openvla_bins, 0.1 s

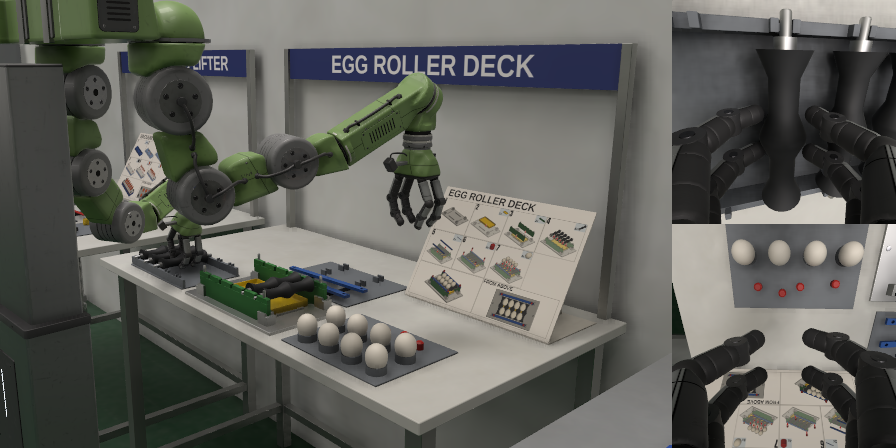R 164 -9 1454, 0 97 23, -68 -17 71, 30, tips 18 -23 146, 18 23 147, -18 23 147, -18 -23 147. L -432 100 1983, -17 90 41, -63 -41 65, 33, tips 19 25 146, 18 -25 146, -18 -25 146, -18 25 146. Base. Camera 1434, 0 -97 -23

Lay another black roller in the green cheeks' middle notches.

128 128 128 128 128 128 63 128 128 128 128 128 128 128 128 128 128 128 128 128 128 128 128 128 128 67 128 128 128 128 128 128 128 129 128 128 127 128 128 128 128
